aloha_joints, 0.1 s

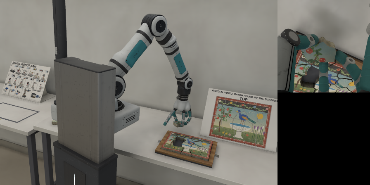R joints 20 35 113 0 33 83, 518 -163 79, 0 0 -100, -21 -98 0, 39, tips 0 -28 147, 99 -32 140, 17 23 147, -16 22 146, -100 -32 140. Torso joints 715. Base. Camera -769 -754 746, 77 54 -33, 59 -80 5
[0.343, 0.606, 1.964, 0.001, 0.570, 1.441, 0.25, 0.000, -0.028, 0.147, 0.099, -0.032, 0.140, 0.017, 0.023, 0.147, -0.016, 0.022, 0.146, -0.100, -0.032, 0.140, 0.715, 0.000, 0.000, 0.000]

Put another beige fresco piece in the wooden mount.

[0.431, 0.557, 2.058, 0.001, 0.526, 1.615, 0.15, 0.000, -0.018, 0.143, 0.094, -0.031, 0.143, 0.011, 0.016, 0.144, -0.011, 0.015, 0.143, -0.096, -0.031, 0.142, 0.715, 0.000, 0.000, 0.000]
